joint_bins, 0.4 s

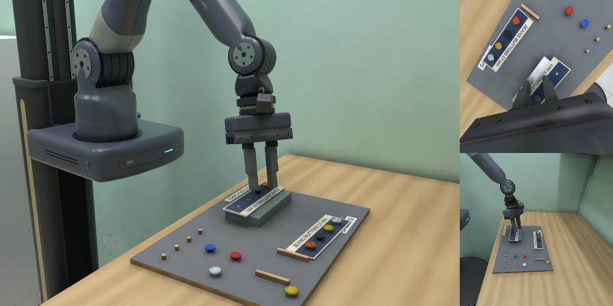R joints 0 39 98 -15 31 -138, 526 -26 71, 23 -13 -96, -50 -87 0, 26. Torso joints 473. Camera 934 -668 355, -58 76 -29, 80 61 2

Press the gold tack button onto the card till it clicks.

147 149 95 96 125 158 61 128
